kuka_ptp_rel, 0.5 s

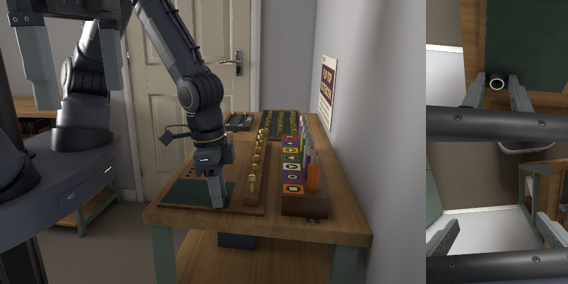R joints -23 2 -16 101 -20 80 11, 377 -253 1091, 0 0 -100, 0 100 0, 110. L joints -41 55 -21 98 -9 30 35, 471 4 823, 14 0 -99, 0 100 0, 32. Torso joints 498. Base. Camera 589 -552 1136, -21 92 -32, 98 21 -3

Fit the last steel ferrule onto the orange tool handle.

L: PTP_REL {A1 0.03, A2 -0.03, A3 -0.01, A4 0.08, A5 0.00, A6 0.04, A7 -0.03}
L: GRIP(10.4)
